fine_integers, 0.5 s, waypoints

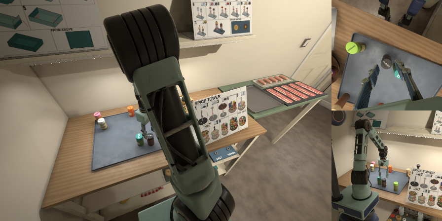R 457 38 987, 0 -1 -100, -58 82 0, 54. Base. Head -20 43. Camera -2 106 1577, 69 -25 -68, -35 -94 0
45664,3835,98660,9471,-29905,66,5420,0,0,0,-3535,7452

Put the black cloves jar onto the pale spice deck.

45868,3734,94910,9469,-29920,54,5476,-7,14,4,-3524,7454
